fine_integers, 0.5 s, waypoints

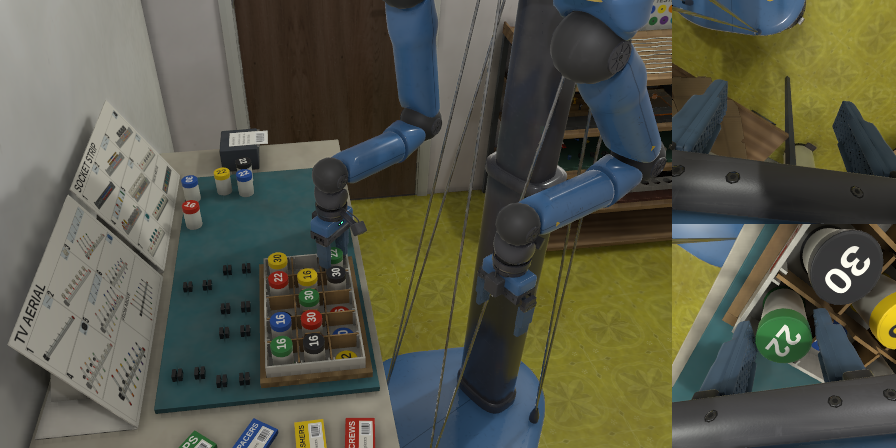R 307 -169 78, 0 0 -100, 96 28 0, 52. L 169 211 117, 0 0 -100, 5 100 0, 94. Base. Camera 925 743 1042, -45 -65 -62, -81 59 -3
30676,-16893,7774,18831,25122,-49,5153,16937,21071,11683,-838,-31368,16,9400,0,0,0

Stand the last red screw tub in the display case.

30813,-17322,10470,18939,25038,-40,5153,16945,21070,11680,-838,-31366,15,9400,-12,-4,0
